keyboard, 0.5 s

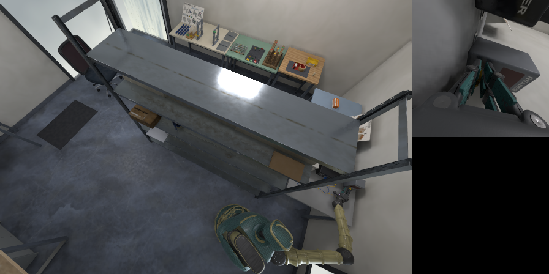R 1541 1738 185, 77 9 63, 7 -100 7, 10. Base. Camera 1776, 1 91 42, 100 -2 0

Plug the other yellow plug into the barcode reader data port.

> d1 w4 z12 B 0 0 -0.1
